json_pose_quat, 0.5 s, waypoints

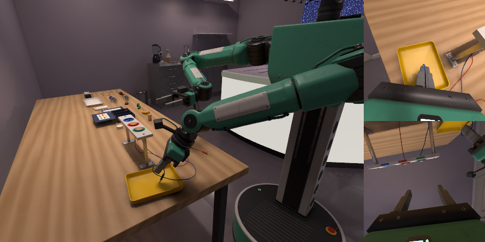R 586 -347 221, 99 -11 -9, 11 99 -1, 70. L 729 -184 63, 44 -41 -80, -68 -74 1, 1. Camera 981 258 432, -58 -72 -37, -77 63 -3
{"right": {"position": [0.586, -0.347, 0.221], "rotation": [0.675, 0.037, 0.736, -0.039], "gripper": 0.070}, "left": {"position": [0.729, -0.184, 0.063], "rotation": [0.118, 0.885, -0.344, 0.292], "gripper": 0.001}}

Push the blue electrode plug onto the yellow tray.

{"right": {"rotation": [0.676, 0.037, 0.735, -0.039]}, "left": {"position": [0.763, -0.214, 0.026], "rotation": [0.117, 0.885, -0.342, 0.294], "gripper": 0.000}}
